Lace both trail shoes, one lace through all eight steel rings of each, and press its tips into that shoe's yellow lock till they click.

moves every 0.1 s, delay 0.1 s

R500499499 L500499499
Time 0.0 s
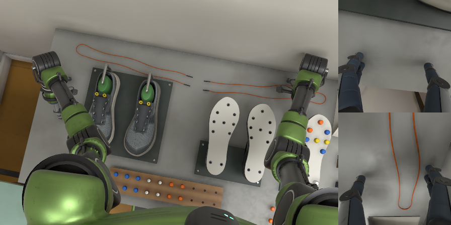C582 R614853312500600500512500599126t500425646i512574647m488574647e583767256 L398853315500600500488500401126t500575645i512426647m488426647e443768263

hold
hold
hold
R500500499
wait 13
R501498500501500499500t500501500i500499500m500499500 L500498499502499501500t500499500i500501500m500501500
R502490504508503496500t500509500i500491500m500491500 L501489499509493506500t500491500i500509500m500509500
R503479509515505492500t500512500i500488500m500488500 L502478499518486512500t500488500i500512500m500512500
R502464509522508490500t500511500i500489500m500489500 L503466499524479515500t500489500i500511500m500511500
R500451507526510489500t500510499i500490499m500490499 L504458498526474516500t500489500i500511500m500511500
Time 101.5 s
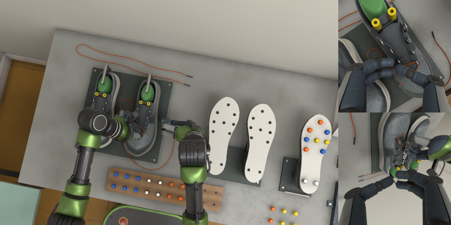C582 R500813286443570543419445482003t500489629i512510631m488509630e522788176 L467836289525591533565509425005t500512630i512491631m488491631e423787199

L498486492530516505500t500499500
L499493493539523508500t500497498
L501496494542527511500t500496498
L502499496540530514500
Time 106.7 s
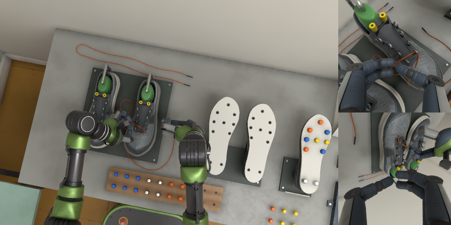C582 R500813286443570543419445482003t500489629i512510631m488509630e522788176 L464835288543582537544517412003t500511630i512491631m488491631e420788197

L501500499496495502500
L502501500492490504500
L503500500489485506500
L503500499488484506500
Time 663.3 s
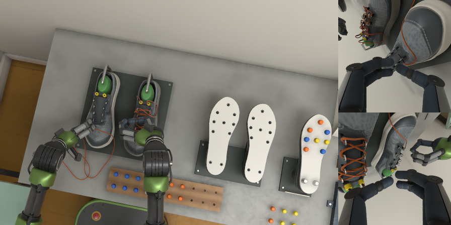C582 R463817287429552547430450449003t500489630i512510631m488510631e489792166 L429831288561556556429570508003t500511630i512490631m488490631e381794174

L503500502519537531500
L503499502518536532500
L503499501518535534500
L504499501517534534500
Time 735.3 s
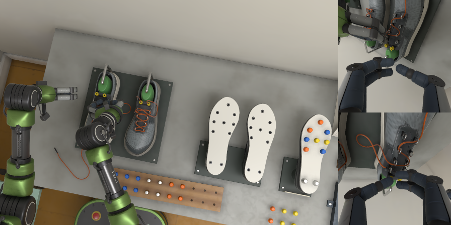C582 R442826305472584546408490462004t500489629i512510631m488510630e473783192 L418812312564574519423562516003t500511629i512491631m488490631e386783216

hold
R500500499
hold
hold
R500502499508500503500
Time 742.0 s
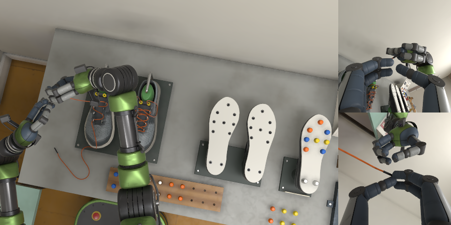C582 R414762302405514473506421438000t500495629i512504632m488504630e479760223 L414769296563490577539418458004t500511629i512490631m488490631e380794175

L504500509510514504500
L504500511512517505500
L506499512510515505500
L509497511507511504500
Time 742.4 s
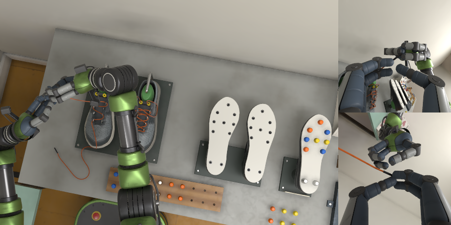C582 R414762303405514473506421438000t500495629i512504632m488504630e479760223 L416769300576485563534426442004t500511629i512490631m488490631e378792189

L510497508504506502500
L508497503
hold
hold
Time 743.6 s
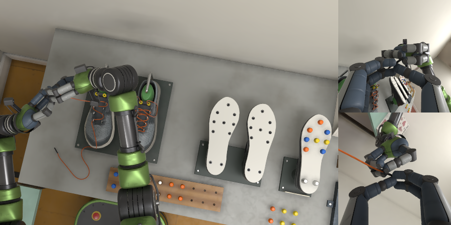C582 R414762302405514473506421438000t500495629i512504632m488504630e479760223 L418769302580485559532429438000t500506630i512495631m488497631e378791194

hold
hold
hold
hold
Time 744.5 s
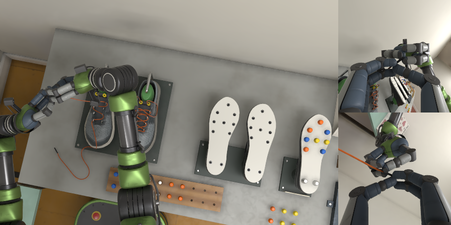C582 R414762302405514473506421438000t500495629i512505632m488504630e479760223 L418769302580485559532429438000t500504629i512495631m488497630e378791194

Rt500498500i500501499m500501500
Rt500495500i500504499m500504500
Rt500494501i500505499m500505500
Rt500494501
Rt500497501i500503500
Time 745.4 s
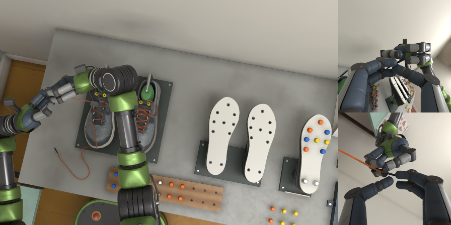C582 R414762302405514473506421438003t500489629i512510631m488509630e479760223 L418769302580485559532429438000t500504629i512495631m488497630e378791194

R529499505495505503500 L489507492510492508500
R535503506490511507500 L491511495516486513500
R535508505484517510500 L496513498522481518500
R533510504481520512500 L499514500524479520500
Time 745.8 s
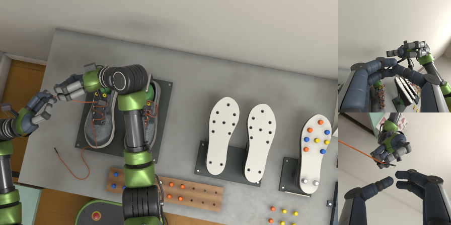C582 R423762305402508480504417444003t500489629i512510631m488509630e485763221 L415772300574485565546441434000t500504629i512495631m488497630e378792189

R530512503479521512500 L499515501525478521500
R528513502479521513500 L499515502525479521500
R525514501479521513500 L499516502526480521500
R523515499479520513500 L499516502527482522500
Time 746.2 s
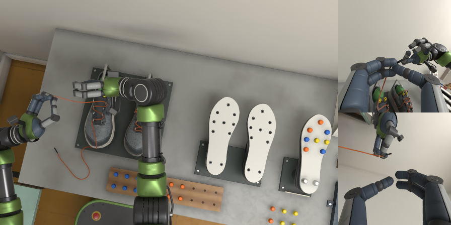C582 R433766307400492505506406465003t500489629i512510631m488509630e490771212 L414777302560481578574476437000t500504629i512495631m488497630e379793183

R521516497478519513500 L500516502527483522500
R519517494477518513500 L500515503527485523500
R516518491476517513500 L501515503528487524500
R513519488476517514500 L501514504528489526500
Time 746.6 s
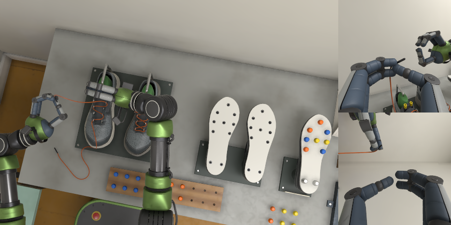C582 R440772307406483531514402489003t500489629i512510631m488509630e491779201 L414782303551470581586516452000t500504629i512495631m488497630e379793180

R510521486476516514500 L501515504528491526500
R508523483475514515500 L501514504527493527500
R506524481475513515500 L501513504526495528500
R504525479475513515500 L501513504526496528500
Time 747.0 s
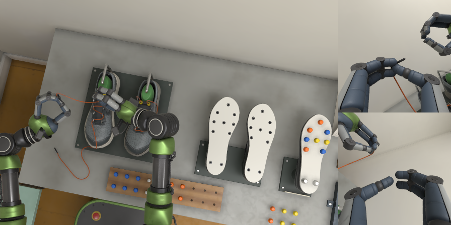C582 R444779303417481553531406514003t500489629i512510631m488509630e491786189 L414788305553461575579555473000t500504629i512495631m488497630e379793182

R503524478475513515500 L501512504526497529500
R503524478475512516500 L502513504526497529500
R503524478474512516500 L502512505526497529500
R503524479474512516500 L502512504526497529500
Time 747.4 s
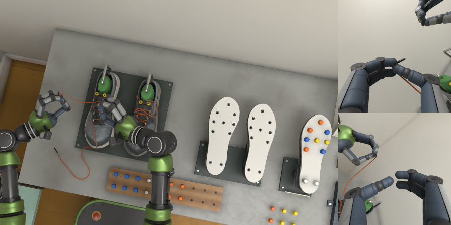C582 R446788297430486570550421535003t500489629i512510631m488509630e490790176 L415792306565460565555584497000t500504629i512495631m488497630e379793185

R503524479474512515500 L502512504526497529500
R504524479475512515500 L502511504526497529500
R504524479475513515500 L503512505526497529500
R504524479475513515500 L503512505526497529500
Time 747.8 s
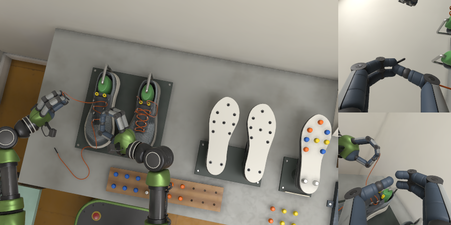C582 R448797290442499582568444547003t500489629i512510631m488509630e489793165 L415797308576466556523594526000t500504629i512495631m488497630e379793186

R503523479475513516500 L506514507526497529500
R503523480475512516500 L511515509526497528500
R502525483475512516500 L521519515522497525500
R501526487475512515500 L534523522516497519500
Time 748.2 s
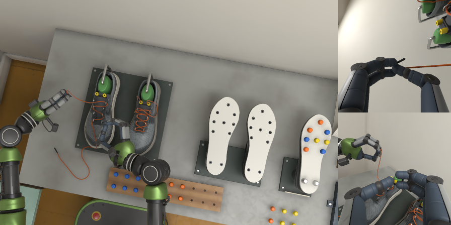C582 R449805284454516587583473548003t500489629i512510631m488509630e489794156 L418802311584478549490583554000t500504629i512495631m488497630e379792188

R496528499477511513500 L541528521510498512500
R491527515482509510500 L540530511
R487524527489506507500 L531530499
R486518530 L521526489
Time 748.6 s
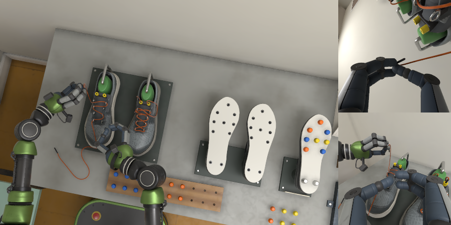C582 R448816285462532586591497541003t500489629i512510631m488509630e488793159 L431812317586484549478574563000t500504629i512495631m488497630e382791194

R489512523498501501500 L512518488
R493505513
R498501504 L502503495
hold
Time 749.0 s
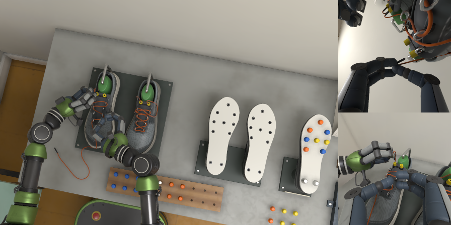C582 R444820292462534586592500540003t500489629i512510631m488509630e488793165 L435818314586484549478574563000t500504629i512495631m488497630e382791192

hold
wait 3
R499499499 L499499500
hold
hold
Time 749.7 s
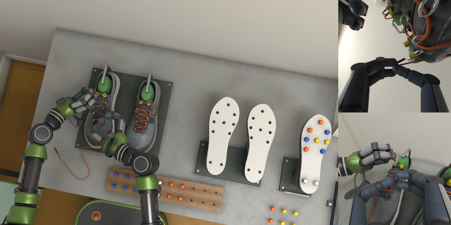C582 R444820292462535586592500540003t500489629i512510631m488509630e488793166 L435818314586484549478574563000t500504629i512495631m488497630e382791192

hold
R501493505491506502500 L500500500500500499500
R502487511481513504500 L500502500500500498500
R502481516474518505500 L500503500
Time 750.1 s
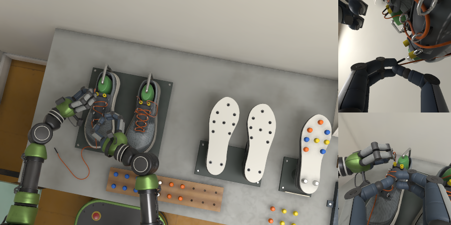C582 R444819293465539585593503537003t500489629i512510631m488509630e487792167 L435818314586484549478574563000t500504629i512495631m488497630e383791193

R502481517472520505500 L500504500
R503480518472520505500 L500503500
R503481519471521506500 L500503499
R502483520470523506500 L500502499
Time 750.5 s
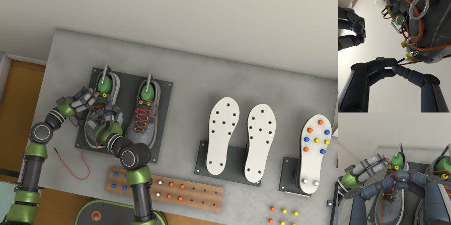C582 R445813300481564575598516511003t500489629i512510631m488509630e485790177 L435820315585483549479575563000t500504629i512495631m488497630e383791194

R499486520468526507500 L500502499
R496491520467529507500 L500502499
R493495521467531507500
R491498521468532506500
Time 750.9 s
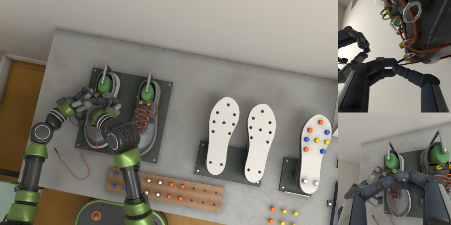C582 R445810306495587549594521474003t500489629i512510631m488509630e480783194 L435821315585483549479575563000t500504629i512495631m488497630e383791194

R491500521468532506500
R491502521468532506500
R492502520470531506500
R495500513479522504500
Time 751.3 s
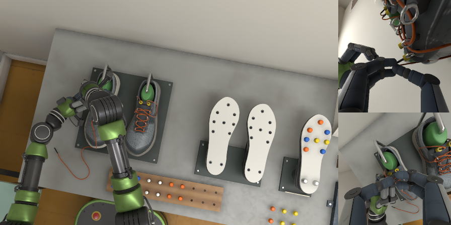C582 R442811314501599513576508435003t500489629i512510631m488509630e474768214 L435821315585483549479575563000t500504629i512495631m488497630e383791194

R497499505
hold
hold
hold
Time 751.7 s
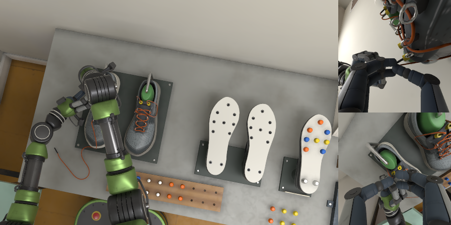C582 R441811316500600499565500424003t500489629i512510631m488509630e473763218 L435821315585483549479575563000t500504629i512495631m488497630e383791194

hold
hold
R496505500 L500501499498500498500
R492510501 L501501499496501497500
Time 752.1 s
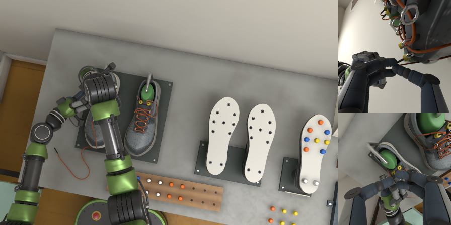C582 R441811316500600500566500424003t500489629i512510631m488509630e472763218 L435821315585483549479575563000t500504629i512495631m488497630e383791194

R488516501 L501502499495501496500
R488518502 L501502499495500497500
R491518501 L500502499495500497500
R495515500 L501502499495500497500
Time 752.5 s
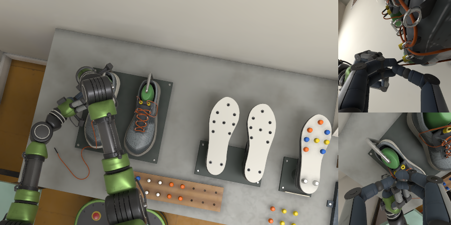C582 R437817317500600500566500425003t500489629i512510631m488509630e470761220 L435821315585482550483579559000t500504629i512495631m488497630e383791195

R499512499
R500508499
R500506499 L501502498
R500506498
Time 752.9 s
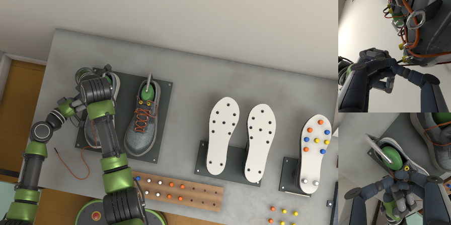C582 R436821317500600500566500425003t500489629i512510631m488509630e470761220 L435822315584481550485582556000t500504629i512495631m488497630e383791195

R501507498 L501502498
R501508497
R502508496m500501502 L502502499
R502509496
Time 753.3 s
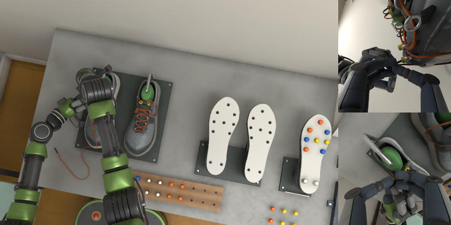C582 R436823317499600500566500425003t500489629i512510631m488508629e470761220 L434822315584481550485581556000t500504629i512495631m488497630e382791195

R502510495m500503503
R502509496m500504504 L502499500500500499500
R501508495
Rm500505506
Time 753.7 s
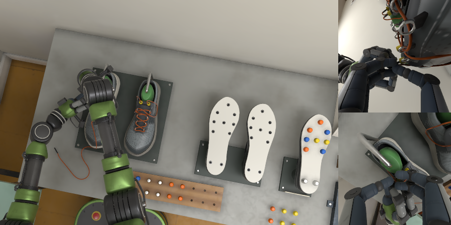C582 R436824317499600500566500425002t500489629i512510631m488507628e471761220 L435823314584481550485582556000t500504629i512496631m488497630e383791195

Rm500506506 L501498500500500500500
Rm500507507
Rm500508508
Rm500509508
Rm500510508
R501507496m500510508 Li500503498
Rm500511509 Lt500499499i500501498m500500499
Rm500512509 Lt500503500i500497499m500497500
Rm500512509 Lt500506501i500495500m500494501
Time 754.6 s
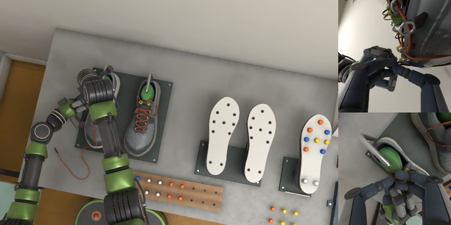C582 R436824317499600500566501425002t500489629i512510631m488507629e471761220 L435823314585481550485581556000t500505628i512496631m488496630e383791195

Rm500513509 Lt500507502i500494500
Rm500513509 Lt500507502i500494500
Rm500513509 Lt500505502i500493501m500496501
Rm500513509 Lt500504501i500493502
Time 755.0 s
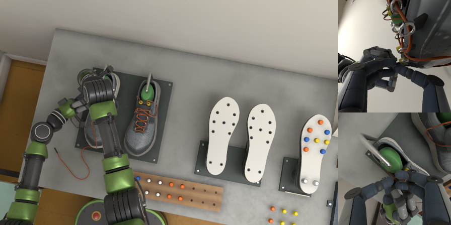C582 R436824317499600500566501425003t500489629i512510631m488508630e471761220 L435823314584481550485582556001t500511629i512494628m488492630e383791195

Rm500514509 Li500493503m500497501
Lt500499500i500493504m500499500
R501506496m500513509 Li500494504m500501500
R500496497 Li500494504
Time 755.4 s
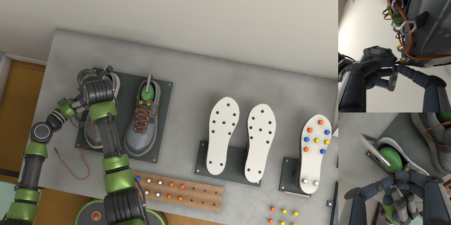C582 R436824317499600500566501425003t500489629i512510631m488509630e471761220 L435823314584481550485582556004t500512630i512491629m488490631e383791195

R500484497m500513509 L501499500501500501500
R501473495 L497496497503500506500i500495505
R504466492m500508504 L492493494506499511500i500498504
R511466486m500502500 L487487490507499512500i500500502
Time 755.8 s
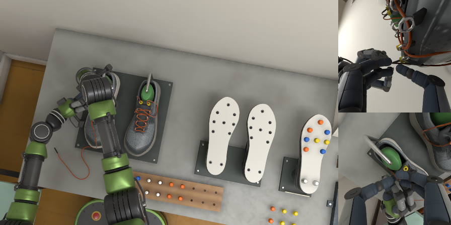C582 R437817316499600500566500425009t500489629i512510631m488521639e471763219 L434822314585484550481579558006t500511630i512485633m488491631e382791193

R518469481m500492494 L483481488506499510500i500504499
R523474477m500490493 L483476488503500506500i500505497
R524476476m500491494 L484476489
R522479477m500495496 L490483493
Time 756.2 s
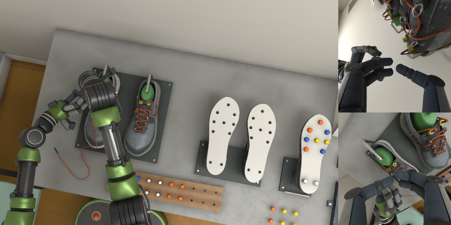C582 R443807309499600500566501425005t500489629i512510631m488512632e474769213 L428815310586490549473574562004t500511630i512489631m488491631e381793187

R520482479 L494491496
R513487486
Rm500499500
hold
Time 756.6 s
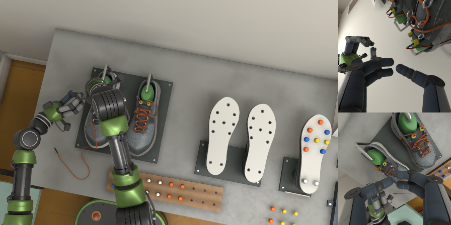C582 R448802304499600500566501425004t500489629i512510631m488510630e477772210 L426813310586490549473574562003t500511630i512490631m488491631e381793185

hold
hold
L501499499
L502499499
hold
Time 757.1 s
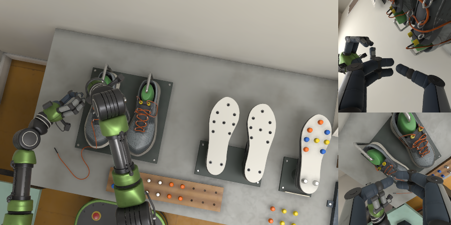C582 R448802304500600500566500425003t500489629i512510631m488509631e477772210 L426813310586490549474574562003t500511630i512490631m488491631e381793186

hold
hold
R492504492501498500500t500496500i500504500m500504500 L489496499499501505500
R483509485501496500500 L475493500497502511500
R471515477501493500500 L459490500494504518500
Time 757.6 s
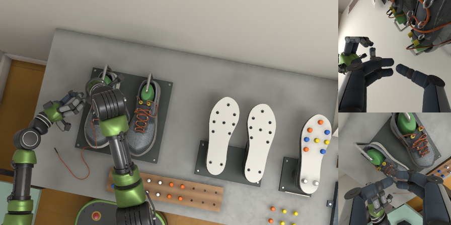C582 R447803303500600500566500425006t500488629i512511630m488511631e476773208 L425813310587492549472574561003t500511630i512490631m488491631e380793186

R463517472502491501500 L449488501492505523500
R456521466502489501500 L441486502491506527500
R452524462502488501500 L437485502490506529500
R449526459502487501500 L439485502490505529500
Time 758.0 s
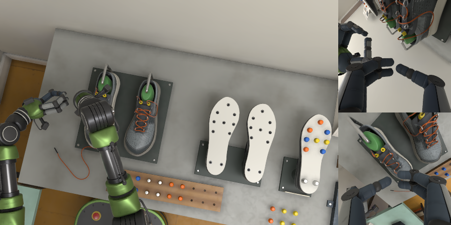C582 R434809294499600502574502433011t500485629i512514631m488513631e473778200 L408810310588520543456570557003t500511630i512490631m488491631e377792191

R448527459502487501500 L444487502491505527500
R447527458502486501500 L453489501492504522500
R447527459502486501500 L463490501494504517500
R448527458502487502500 L478494500496502511500
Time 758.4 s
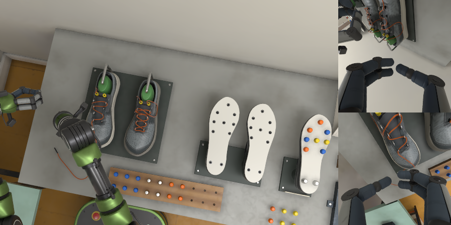C582 R416819280498600504584504446011t500485629i512514631m488513631e469783190 L388807310580550535440560552003t500511630i512490631m488491631e373789201

R449529459502487502500 L490496500
R453534462500488500500
R458540467497489498500
R470545477494492496500
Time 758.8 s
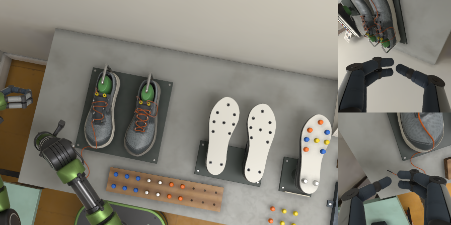C582 R399830266497600505591505459011t500485629i512514631m488513631e465784185 L384806310576556532436557552003t500511630i512490631m488491631e373788202

R482546486492495495500
R492541494492498495500
R498533498493499495500
R500520499495500497500
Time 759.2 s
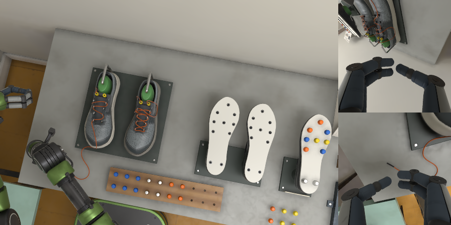C582 R393845261503600496593496464011t500485629i512514631m488513631e460780189 L384806311576556532436557552003t500511630i512490631m488491631e373788203

hold
hold
hold
hold
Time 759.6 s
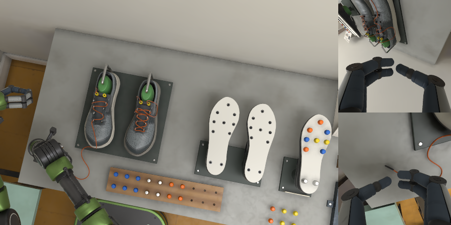C582 R393849261505600493593492465011t500485629i512514631m488513631e458779191 L384806310576556532436557552003t500511630i512490631m488491631e373788202

R500510498500501501500
R500521496501502501500
R500527496501503501500
R500524497
R500515498500501500500
